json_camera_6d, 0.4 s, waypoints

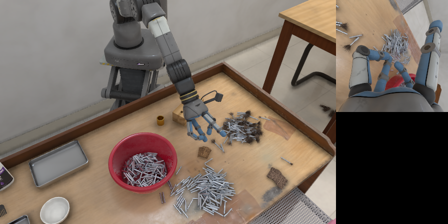R 123 81 854, 39 92 9, -78 38 -50, 20, tips 0 -16 111, 88 0 115, 0 16 111, -9 0 129. Camera 797, -1 -69 -72
{"arm": {"position": [0.123, 0.081, 0.854], "rotation": [0.493, -0.124, -0.861, -0.777, 0.383, -0.500], "gripper": 0.020, "thumb": [0.000, -0.016, 0.111], "index": [0.088, 0.000, 0.115], "middle": [0.000, 0.016, 0.111], "ring": [-0.009, 0.000, 0.129]}}

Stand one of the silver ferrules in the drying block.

{"arm": {"position": [0.124, 0.136, 0.912], "rotation": [0.493, -0.124, -0.861, -0.777, 0.383, -0.500], "gripper": 0.020, "thumb": [0.000, -0.017, 0.111], "index": [0.088, 0.000, 0.116], "middle": [0.000, 0.017, 0.112], "ring": [-0.012, 0.000, 0.129]}}
